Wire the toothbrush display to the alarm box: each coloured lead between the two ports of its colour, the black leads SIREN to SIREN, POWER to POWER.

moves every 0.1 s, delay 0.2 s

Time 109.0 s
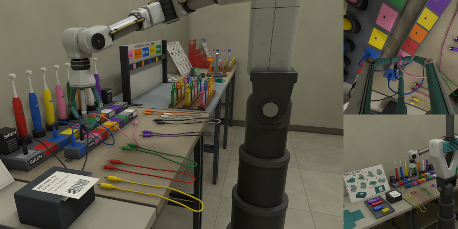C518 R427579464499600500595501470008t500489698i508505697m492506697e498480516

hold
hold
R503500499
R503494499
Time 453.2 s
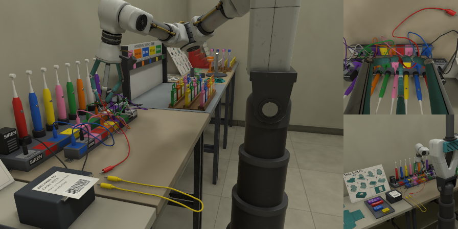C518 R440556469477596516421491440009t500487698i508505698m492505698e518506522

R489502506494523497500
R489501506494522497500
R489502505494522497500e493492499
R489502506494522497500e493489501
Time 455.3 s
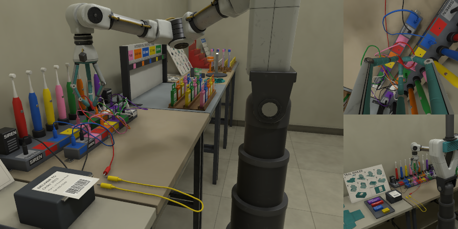C518 R428560477500600500405500530009t500487698i508505698m492505698e509503517

R499509498
R498519498
R498527498
R497531498
R498531498
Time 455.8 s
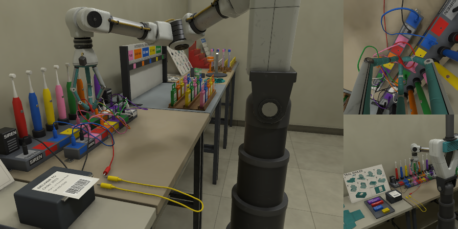C518 R427566477500600500405500530009t500487698i508505698m492505698e509505516

R498525498
R500519498
R500513498
R501509498
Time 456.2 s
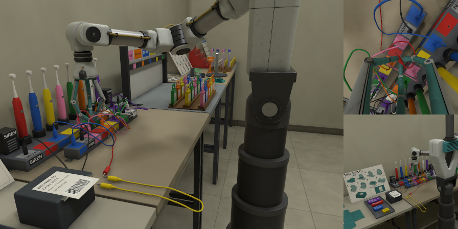C518 R426576477500600500405500530009t500487698i508506698m492505698e510509514

R503504498
R507501497
R510499496
R511499496
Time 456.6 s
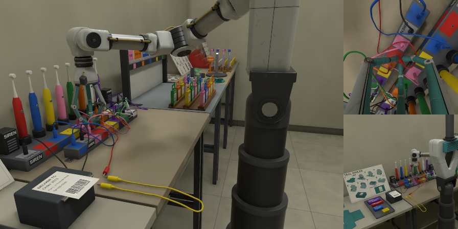C518 R427578476500600500405500530009t500487698i508506698m492505698e511510514

R511500496
R510500496e506499506
R507501497
R503502498
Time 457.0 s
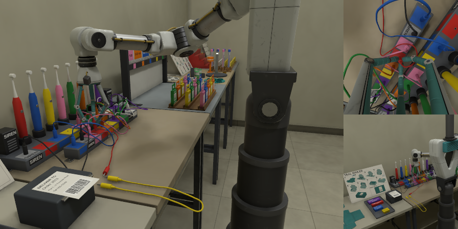C518 R430578475500600500405500530008t500488698i508506698m493505698e513510515

R501503499
R501504499
R502505499
R502504498
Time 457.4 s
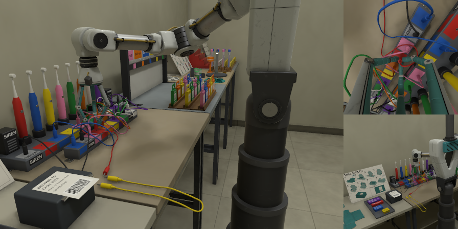C518 R430579475500600500405500530008t500487698i508506697m493505698e513510516

hold
hold
hold
R502501499t500508498i490493496m510493496
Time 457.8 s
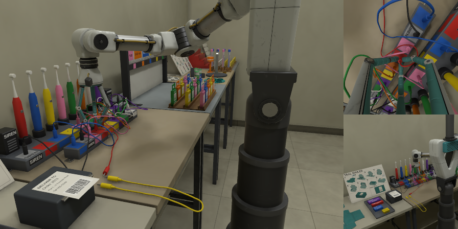C518 R430579475499600500405499530008t500488698i507506697m493505698e513510516

R502499499t500503500i497497499m503497499
R501499499t500498501i504501501m495502501
Rt500496501i507502502m493503502
Rt500496501i507502502m493503502
R500497499t500498501m496502501
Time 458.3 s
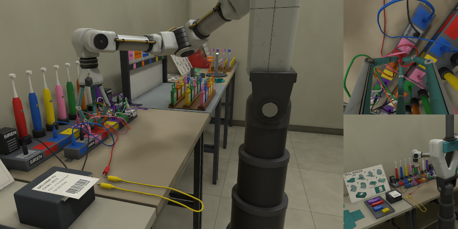C518 R431579475500600500405500530012t500486699i510507698m490506698e513510516

R500492499i501501500m499501500
R500487499
R501486499i499500500
R501488499
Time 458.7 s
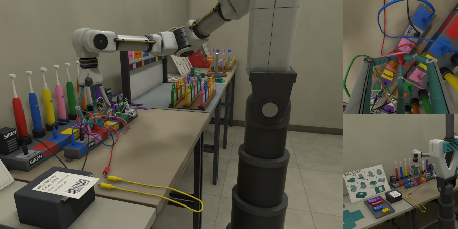C518 R431578475500600500405500530021t500483700i515508699m486508700e513510516

R501492499
hold
hold
Rt500503500i497499500m502498500
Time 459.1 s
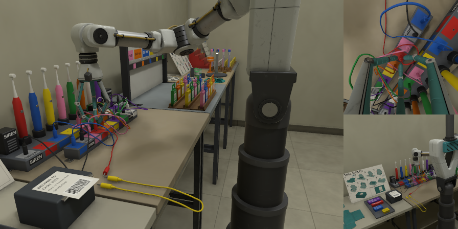C518 R431575475500600500405500530020t500483700i514508700m486509700e512509516

Rt500506500i495498500m504497500
Rt500506500i495498500m504497500
Rt500506500i495497500m504498500
Rt500506500i496497500m504498500
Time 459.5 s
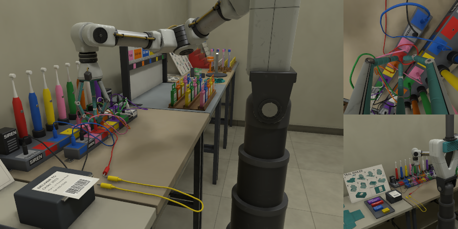C518 R431575475500600500405500530012t500488700i511506700m489506700e512509516

Rt500506500i495497500m504498500
Rt500501500i499499500m505497500
Rt500505498i494496498m505497498
Rt500510496i488493495m511494495
